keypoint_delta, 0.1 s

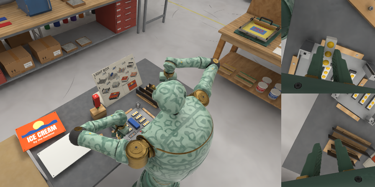R 230 991 993, 1 100 0, -100 1 0, 25. L -73 1200 717, -1 100 -1, -80 0 60, 17. Base. Camera 1305, 4 73 68, 100 -5 0

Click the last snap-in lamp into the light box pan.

R500500500500500500500500500 L542500537516500493487500512 B500500500
